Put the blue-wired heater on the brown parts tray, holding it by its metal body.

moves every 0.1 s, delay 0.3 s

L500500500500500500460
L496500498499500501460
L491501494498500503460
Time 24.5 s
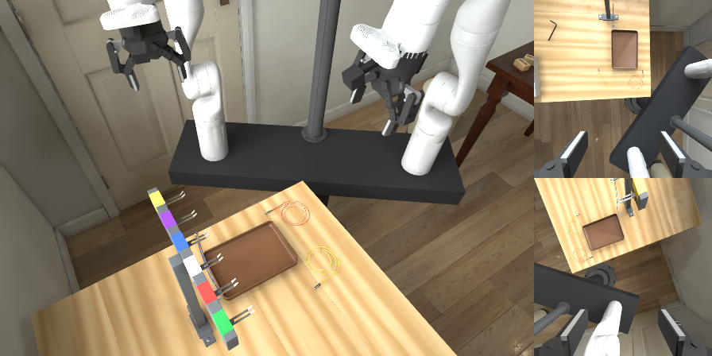C550 R447612407509599494402507481085e448550488 L548612382488599503451492587085e606551439

L480503488496500506500
L469505482494499509500
L460506477492498512460
L455506474490498514472
L454506473489499515500
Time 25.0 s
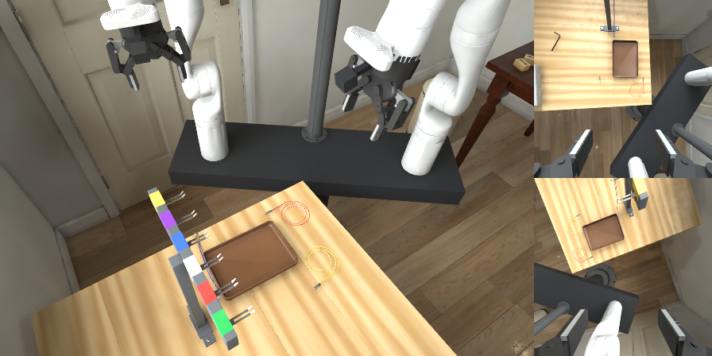C550 R447612407509599494402507481085e448550488 L542613378482598498451492587069e605551438

L455506474490499515500
L457506474490498514500e494501503
L458508475490498514500e488501506
L458509476490499514500e486502506
L459509475490498514500e483503504
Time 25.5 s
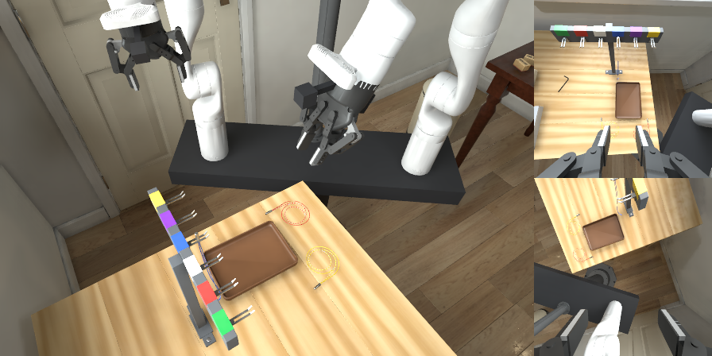C550 R447612407509599494402507481085e448550488 L517617363459589481450495587034e603551436

L460510476490498514500e481505502
L462512477491499513500e481506498
L464513477491499513500e484506491
L469513480492498512500e490506486
L476513485493498510500e496505482
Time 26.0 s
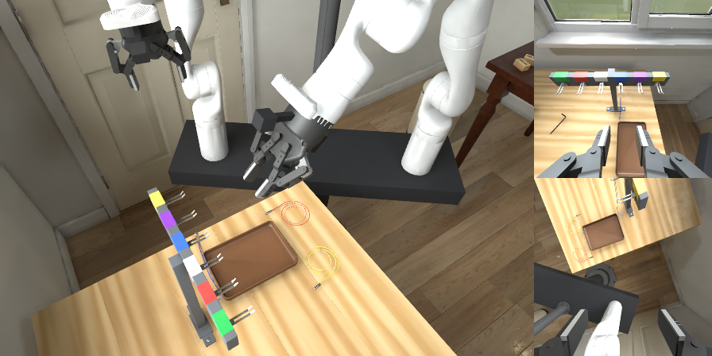C550 R447612407509599494402507481085e448550488 L494623349440572466449498586034e593553437

L485509489495499507500
L493505494
L498501498499500502500
hold
hold
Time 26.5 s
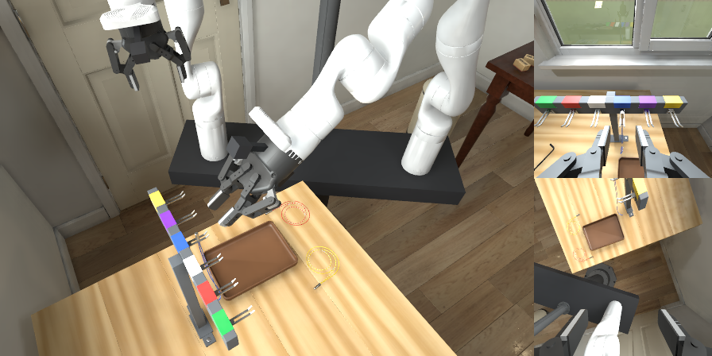C550 R447613407509599494402507481085e448550488 L481629341430557457448500585034e587557430

hold
hold
L496502498
L492504495
L488508492
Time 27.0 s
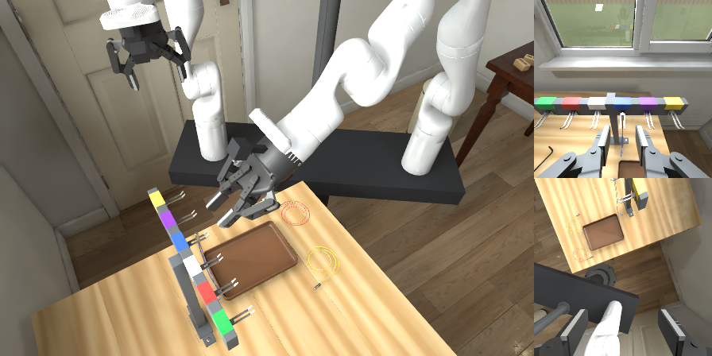C550 R447612407509599494402507481085e448550488 L481629340429556457448500585034e588557429

L485508490
L484510490
L487509492499500500500
L492505495
L497502497
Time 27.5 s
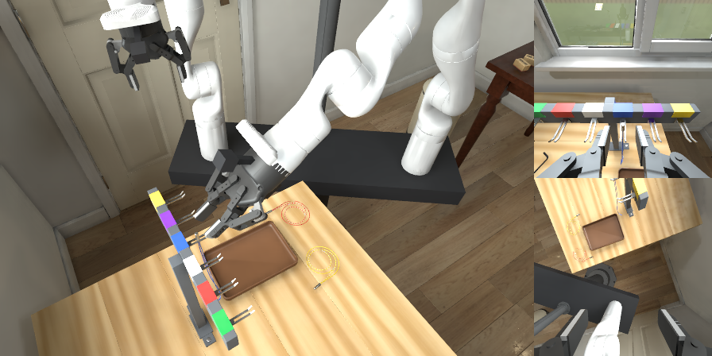C550 R447612407509599494402507481085e448550488 L476632337429556457448500585034e583560425

hold
hold
L500500500500500500466
hold
hold
hold
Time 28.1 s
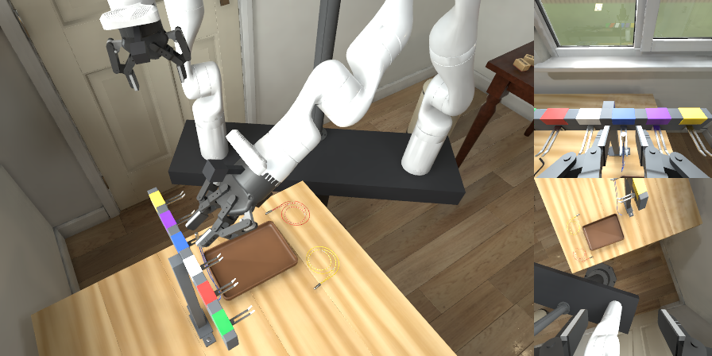C550 R447612407509599494402507481085e448550488 L472634334429556456448500585034e579562422

hold
hold
hold
hold
hold
L500495501
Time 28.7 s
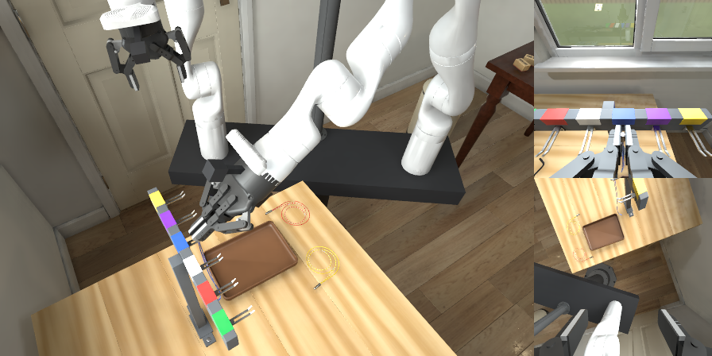C550 R447612407509599494402507481085e448550488 L472634334429556456448500585005e579562422

L502490501
L506484503
L510483506
L514485510
L516490514500501499500
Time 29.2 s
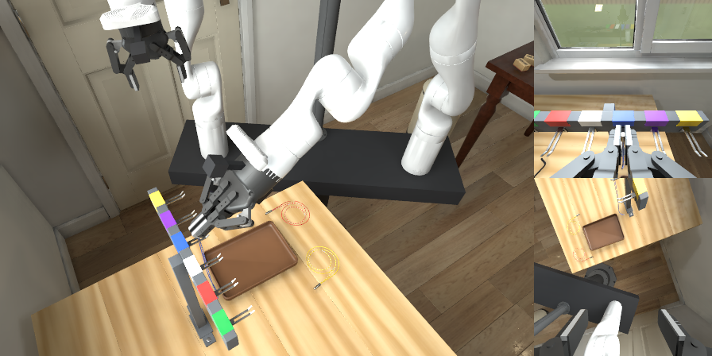C550 R447612407509599494402507481085e448550488 L473631335429556456448500585005e580562424

L514494522501504500500
L509495531501508500500
L503498537500512500500
L497499541500514500500
L494500540501514500500e509497503
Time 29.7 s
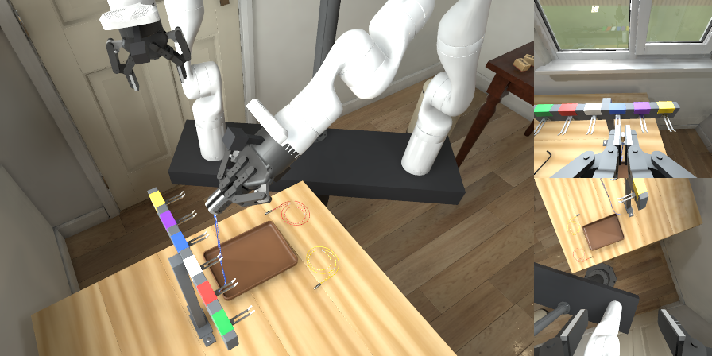C550 R447612407509599494402507481085e448550488 L480625344427556460451500587005e588557430

L493499535501513500500
L495500525501510499500
L496500514500507500500
L498499506
hold
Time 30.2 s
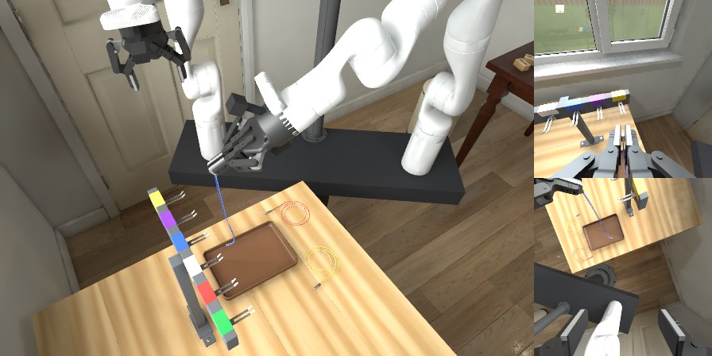C550 R447612407509599494402507481085e448550488 L478625364420556478474500597005e596554432

L500500500
hold
hold
hold
hold
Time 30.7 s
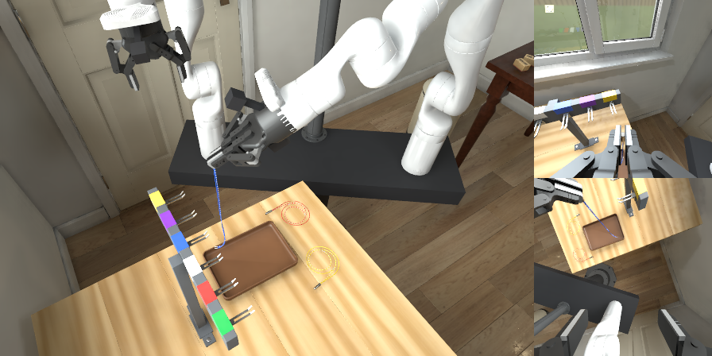C550 R447612407509599494402507481085e448550488 L477624367419556482478500598005e597554431

hold
hold
hold
hold
hold
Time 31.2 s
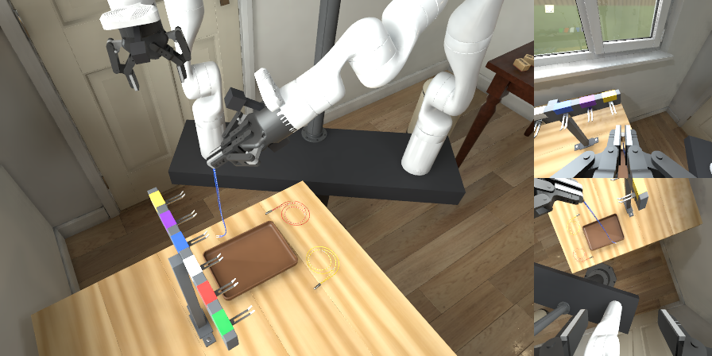C550 R447612407509599494402507481085e448550488 L477624367419556482478500598005e597554431

hold
hold
hold
hold
hold
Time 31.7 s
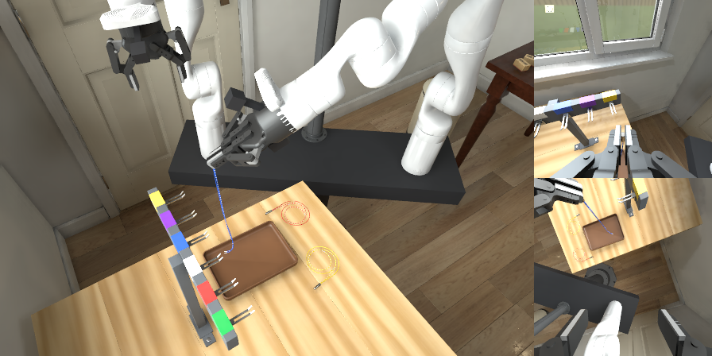C550 R447612407509599494402507481085e448550488 L477624367419556482478500598005e597554431

hold
hold
hold
hold
hold
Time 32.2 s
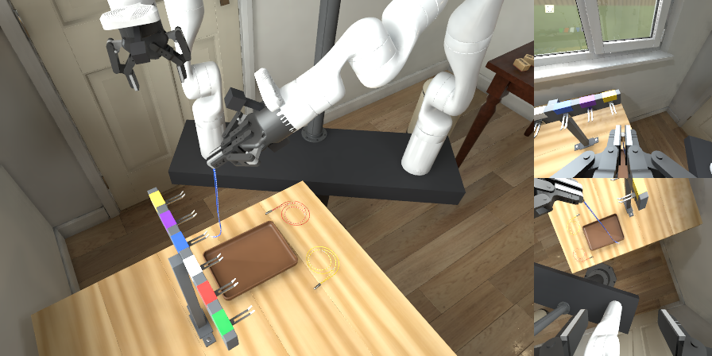C550 R447612407509599494402507481085e448550488 L477624367419556482478500598005e597554431

hold
hold
hold
hold
hold
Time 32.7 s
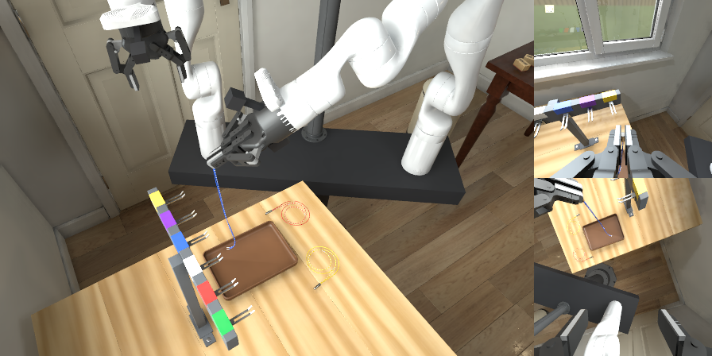C550 R447612407509599494402507481085e448550488 L477624367419556482478500598005e597554431

hold
hold
hold
hold
hold
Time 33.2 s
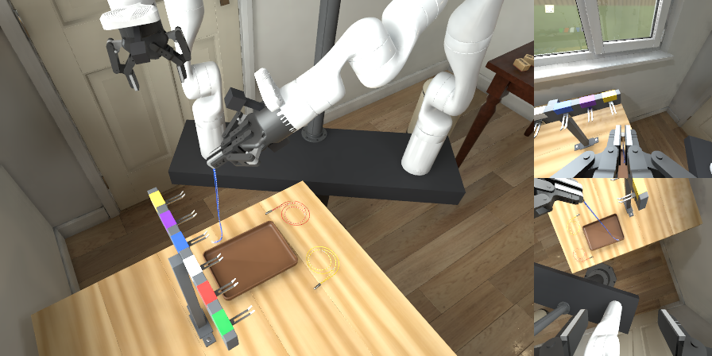C550 R447612407509599494402507481085e448550488 L477624367419556482478500598005e597554431

hold
hold
hold
hold
hold
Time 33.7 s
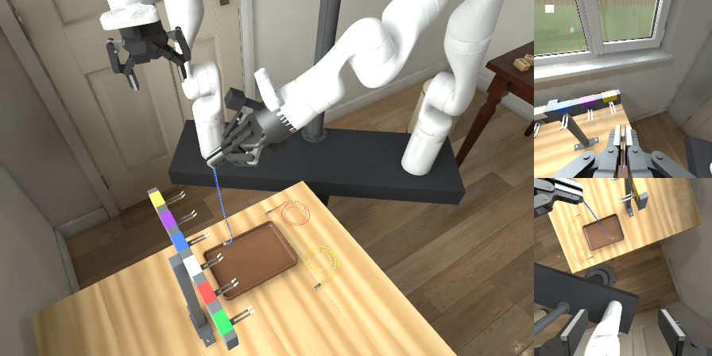C550 R447612407509599494402507481085e448550488 L477624367419556482478500598005e597554431

hold
hold
hold
hold
hold
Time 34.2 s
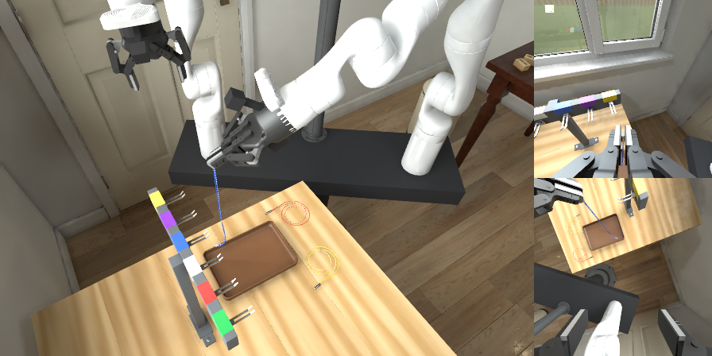C550 R447612407509599494402507481085e448550488 L477624367419556482478500598005e597554431

hold
hold
hold
hold
hold
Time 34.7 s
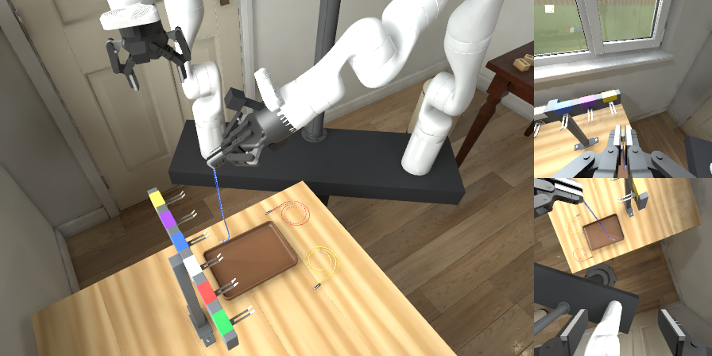C550 R447612407509599494402507481085e448550488 L477624367419556482478500598005e597554431

hold
hold
hold
hold
hold
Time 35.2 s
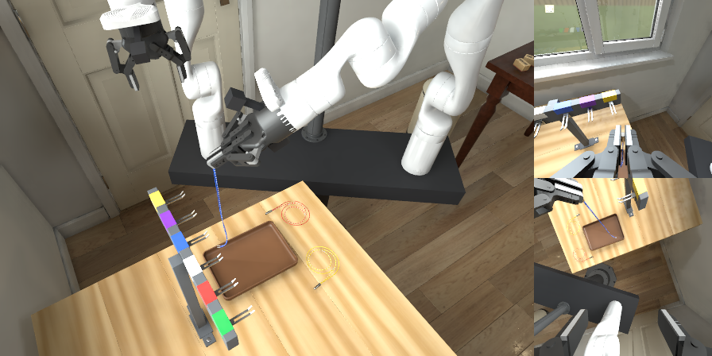C550 R447612407509599494402507481085e448550488 L477624367419556482478500598005e597554431

hold
hold
hold
hold
L502505498500503500500
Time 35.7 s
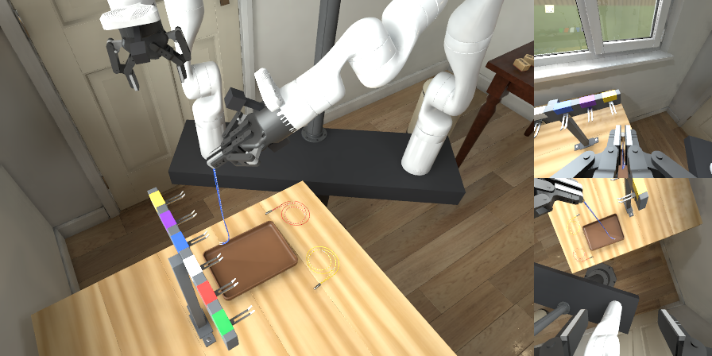C550 R447612407509599494402507481085e448550488 L477624367419556482478500598005e597554431

L504511496500506500500
L510520497501509500500e503505477
L515526502501512500500e509506472
L521530504500510500500e515505473
L525534508501506500500
L528536509501503500500
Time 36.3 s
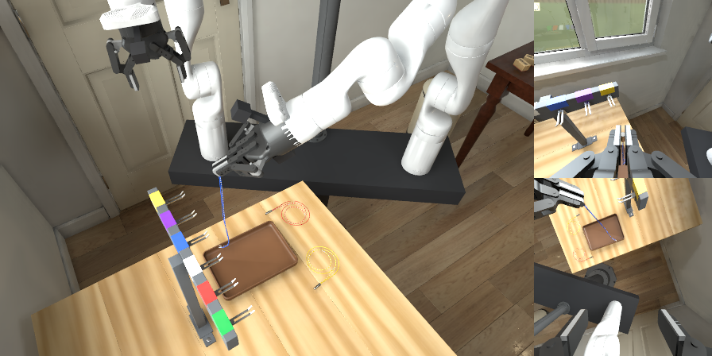C550 R447612407509599494402507481085e448550488 L480631366418557490488500599005e597555426

L529537507500501498500
L529538502500501497500
L527539495501501495500
L522540485501500494500
L515538478500500493500
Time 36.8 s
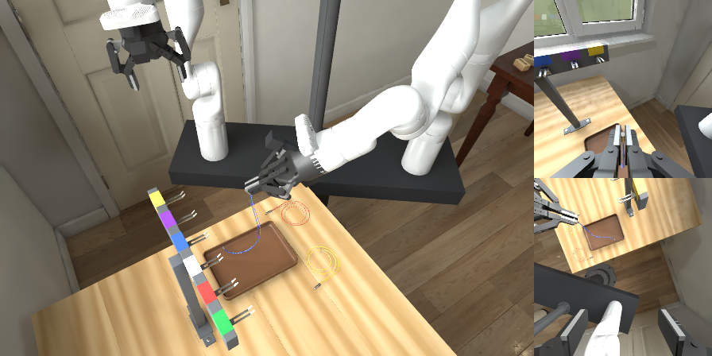C550 R447612407509599494402507481085e448550488 L494650370418558497497500600005e605556417

L505538473500500491500
L494536472500500489500
L485535478500500488500
L479531484500499488500
L476529489500499487500
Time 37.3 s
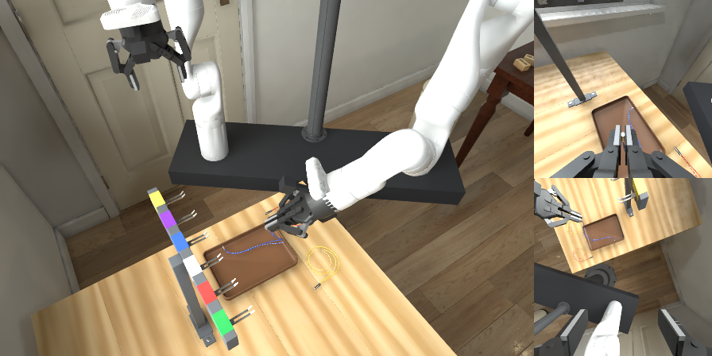C550 R447612407509599494402507481085e448550488 L503669361425566498497500600005e601562405

L475527495499500487500
L475525500499500487500
L477523503499500487500
L479521503499500487500
L482518502500499488500e460522514
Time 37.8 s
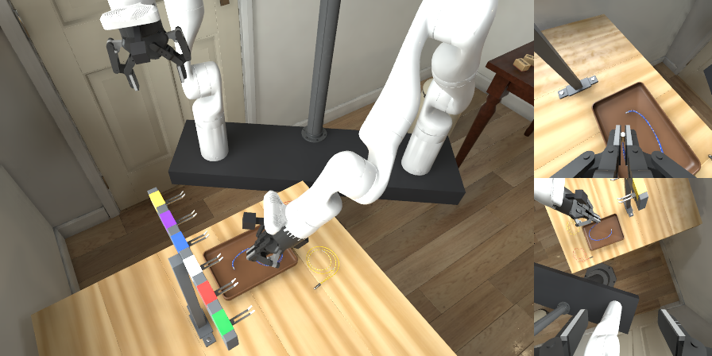C550 R447612407508599494402507481085e448550488 L492687352442582499497499600005e579573400

L485516501500499490500e465523511
L487513501500500491500
L489512501500500492500
L492509501500500495500
L496505500499500497500
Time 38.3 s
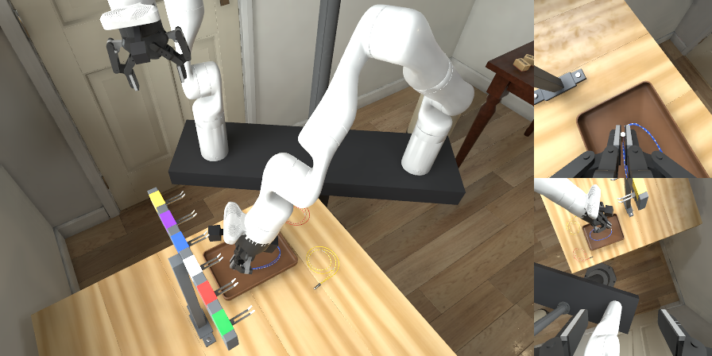C550 R447612407508599494402507481085e448550488 L481699353464593499496499600005e556585406

L498501499
hold
hold
hold
L500499500501500500521
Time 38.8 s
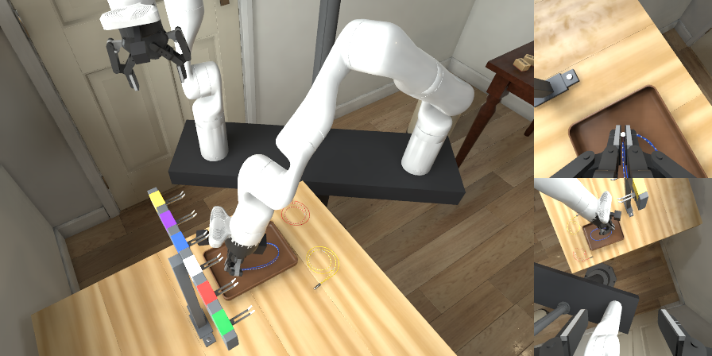C550 R447612407509599494402507481085e448550488 L478702353471596499496500600005e549592407

hold
hold
L501501500
hold
hold
hold
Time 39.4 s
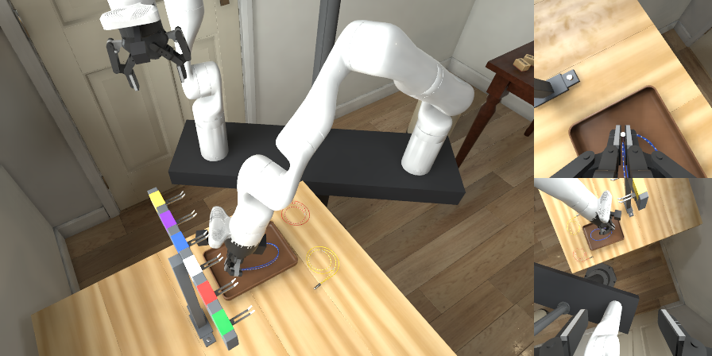C550 R447612407509599494402507481085e448550488 L478702353471596499496499600005e549593407

hold
L500498500500500501500
L502493500499500503500
L505486500499500506500
L508476501500500509500
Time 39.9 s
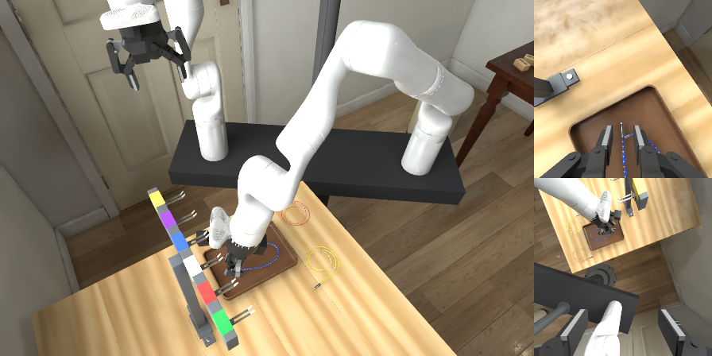C550 R447612407509599494402507481085e448550488 L478702353471596500496499600027e549593407

L512469502500500512500
L516463504500500514500
L518464506500500514500
L518467506500500514500
L515474506500500511500
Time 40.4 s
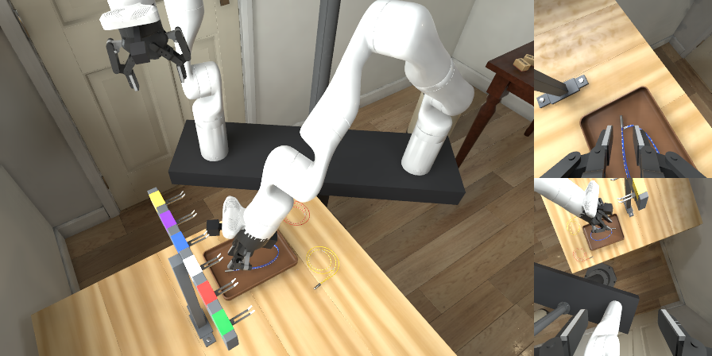C550 R447613407509599494402507481085e448550488 L481694354461592499496500600027e560581407

L510483504500500507500e522488501
L505491503501501504500e510495501
hold
hold
hold
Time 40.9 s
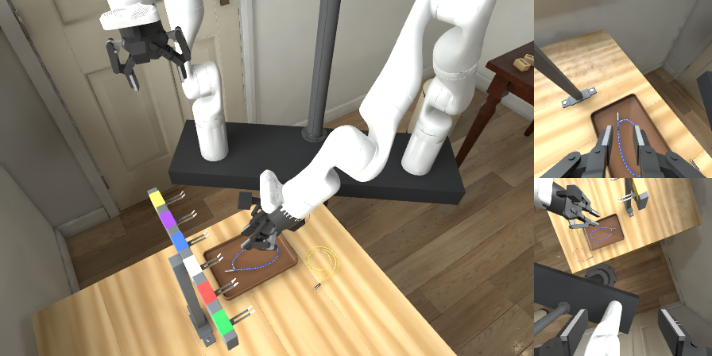C550 R447613407509599494402507481085e448550488 L490676357440580497496500600027e581568408

hold
hold
hold
L500500500
hold
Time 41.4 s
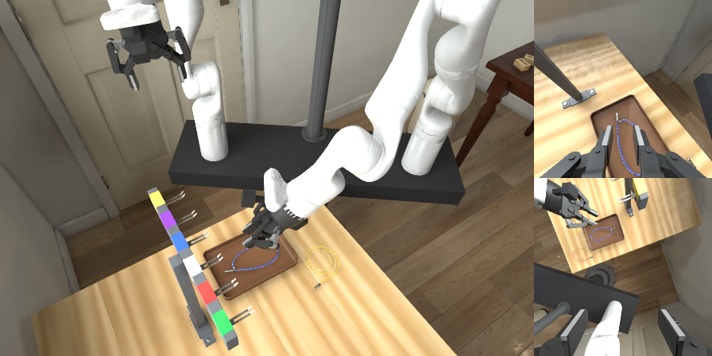C550 R447612407509599494402507481085e448550488 L491675357438579498497499600027e582567407

hold
hold
hold
hold
hold
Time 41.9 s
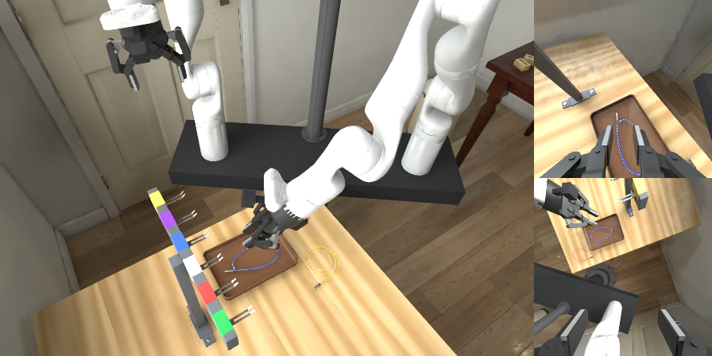C550 R447612407509599494402507481085e448550488 L491675357438579498497499600027e582568407

hold
hold
hold
hold
hold
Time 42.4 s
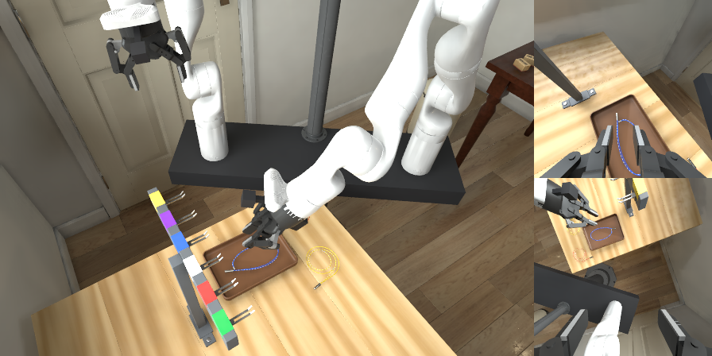C550 R447612407509599494402507481085e448550488 L491675357438579498497499600027e582568407

hold
hold
hold
hold
hold
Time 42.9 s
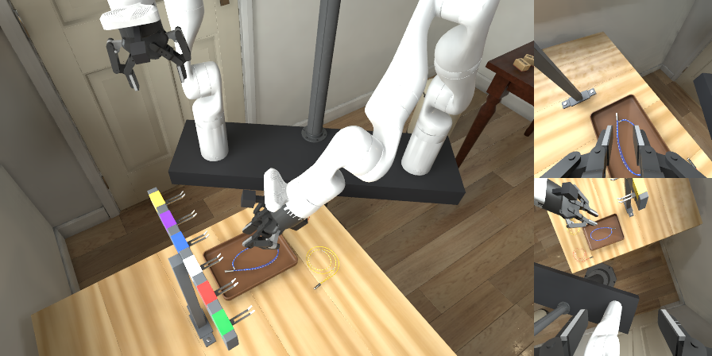C550 R447612407509599494402507481085e448550488 L491675357438579498497499600027e582568407

hold
hold
hold
hold
hold
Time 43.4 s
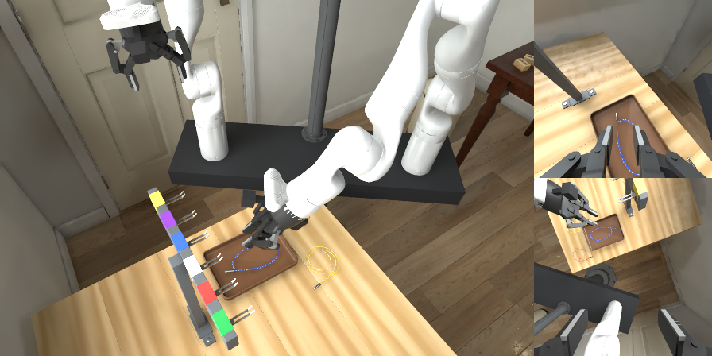C550 R447612407509599494402507481085e448550488 L491675357438579498497499600027e582567407

hold
hold
hold
hold
hold
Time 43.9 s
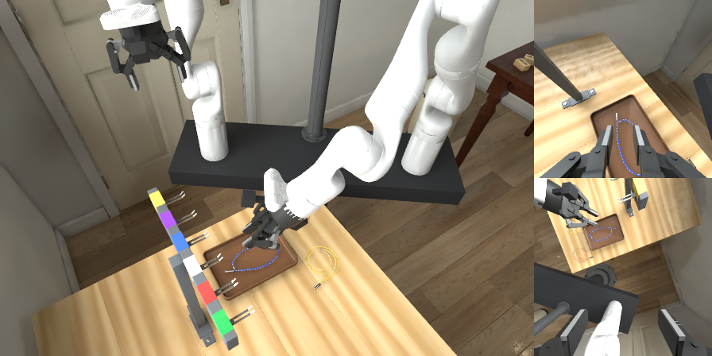C550 R447612407509599494402507481085e448550488 L491675357438579498497499600027e582567407

hold
hold
hold
hold
hold
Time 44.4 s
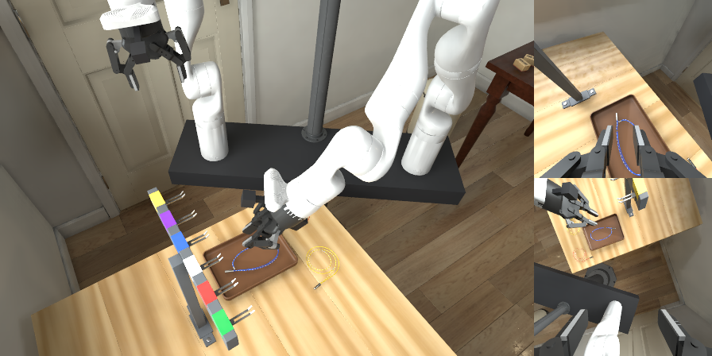C550 R447612407509599494402507481085e448550488 L491675357438579498497499600027e582568407

hold
hold
hold
hold
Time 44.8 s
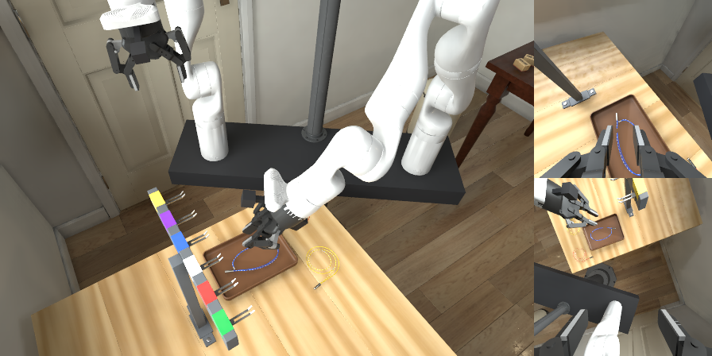C550 R447612407509599494402507481085e448550488 L491675357438579498497499600027e582567407

hold
hold
hold
hold
hold
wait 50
done
